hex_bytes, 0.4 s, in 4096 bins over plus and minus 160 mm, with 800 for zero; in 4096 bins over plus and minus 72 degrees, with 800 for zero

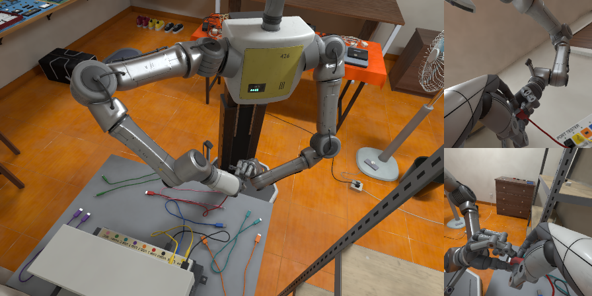R 74 760 477, 17 90 41, 89 3 -45, 2, tips 18 37 122, 19 63 123, 7 49 68, -11 46 60. L 79 758 481, -39 -10 -92, 0 99 -11, 15, tips 16 -28 122, 17 -73 124, 6 -47 80, -11 -43 71. Base. Camera 923, 3 76 65, 100 -4 0

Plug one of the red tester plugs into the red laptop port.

800800800800800800FFF8007FF7FF800800800800800800800800800804802816800800800F4381A7937F980C860803800800800800800800800800800
